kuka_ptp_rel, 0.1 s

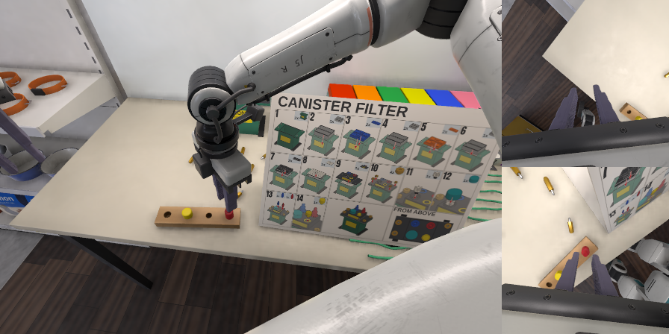R joints 113 23 -119 108 -75 66 154, 408 -83 97, 0 0 -100, -98 -21 0, 28. L joints 93 33 -77 61 85 -104 -131, 587 273 198, 0 0 -100, 36 -93 0, 34. Torso joints 394. Base. Head -23 49. Camera 142 -30 510, 61 -26 -75, -39 -92 0

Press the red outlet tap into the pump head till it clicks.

; hold
